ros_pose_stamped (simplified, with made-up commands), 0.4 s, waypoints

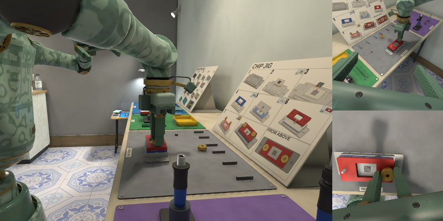R 468 -342 53, 0 0 -100, -5 -100 0, 25. L 399 -8 280, 38 -78 -50, -93 -31 -21, 110. Camera 266 -801 220, 44 88 -18, 90 -44 2
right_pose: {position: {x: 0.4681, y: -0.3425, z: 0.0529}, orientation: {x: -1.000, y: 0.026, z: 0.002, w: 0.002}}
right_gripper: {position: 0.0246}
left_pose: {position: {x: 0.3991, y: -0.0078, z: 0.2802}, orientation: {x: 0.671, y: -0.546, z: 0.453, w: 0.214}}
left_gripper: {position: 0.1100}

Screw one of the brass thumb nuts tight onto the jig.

right_pose: {position: {x: 0.4685, y: -0.3426, z: 0.0524}, orientation: {x: -0.875, y: 0.484, z: 0.001, w: 0.002}}
right_gripper: {position: 0.0184}
left_pose: {position: {x: 0.3991, y: -0.0077, z: 0.2801}, orientation: {x: 0.671, y: -0.546, z: 0.454, w: 0.214}}
